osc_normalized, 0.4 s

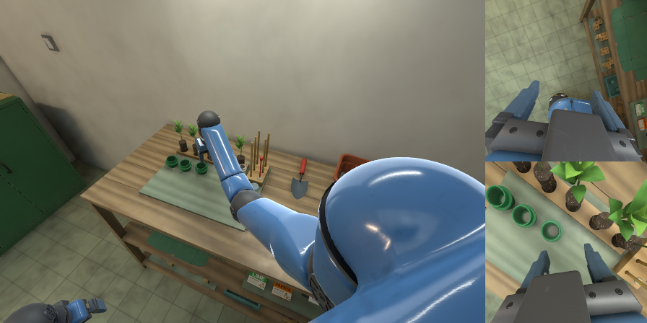R 710 -361 134, 28 -7 -96, -23 -97 1, 64. L 466 219 22, 26 0 -97, 0 -100 0, 94. Base. Camera 95 -52 737, 57 -46 -68, -62 -78 0

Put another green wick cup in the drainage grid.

[0.193, 0.122, -0.175, 0.017, 0.050, 0.063, -0.37, 0.000, 0.000, 0.000, 0.000, 0.000, 0.000, -1.00, 0.000, 0.000, 0.000]
